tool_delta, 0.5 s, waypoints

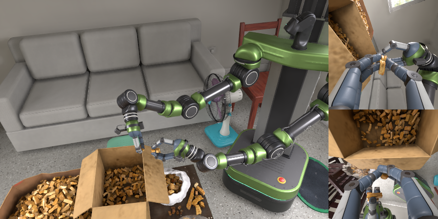R -147 802 767, 17 96 -22, -9 24 97, 0, tips 0 -10 143, 12 -3 141, -12 16 147. L -78 782 744, -99 10 10, -6 -94 34, 5, tips 0 11 144, 12 -12 146, -12 -11 146. Camera 1078, -3 60 80, 100 5 0

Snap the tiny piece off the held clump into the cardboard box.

R541527522478513540500t500515494i500496498m500474488 L500500499500500500495t500480490i500520490m500519491
